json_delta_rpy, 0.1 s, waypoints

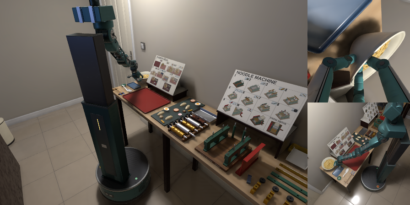R 666 77 80, 71 -8 -70, 70 -8 71, 1, tips 0 -14 152, 5 3 151, -6 3 151. Base. Camera -960 -816 836, 79 36 -50, 39 -92 -5

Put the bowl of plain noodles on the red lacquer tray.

{"arm": {"position": {"x": 0.2, "y": 0.0, "z": 19.6}, "grip": 0.14, "thumb": {"thumb_x": 0.0, "thumb_y": 23.2, "thumb_z": -13.5}, "index": {"index_x": -25.5, "index_y": -15.1, "index_z": -21.8}, "middle": {"middle_x": 26.8, "middle_y": -15.3, "middle_z": -22.0}}, "base": {"forward": 0.0, "left": 0.0, "turn_left": -0.1}}
